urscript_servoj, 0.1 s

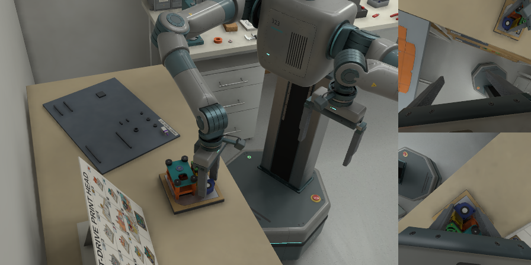R joints 98 -1 -110 74 -76 72 146, 635 97 53, 0 1 -100, 97 26 0, 67. L joints 110 66 -87 125 109 -102 61, 454 347 251, 0 0 -100, 0 -100 0, 128. Torso joints 644. Base. Camera 1342 647 1043, -58 -49 -66, -67 74 4
servoj([1.7071, -0.0123, -1.9261, 1.2877, -1.3278, 1.2587, 2.5439]) # right
rq_move(122) # right
servoj([1.9122, 1.1448, -1.5204, 2.1733, 1.8951, -1.7850, 1.0682]) # left
rq_move(0) # left
set_torso([0.644])
set_base([0.000, 0.000, 0.0000])

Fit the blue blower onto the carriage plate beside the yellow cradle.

servoj([1.7048, -0.0119, -1.9268, 1.2878, -1.3284, 1.2574, 2.5433]) # right
rq_move(134) # right
set_base([0.000, 0.000, -0.0001])
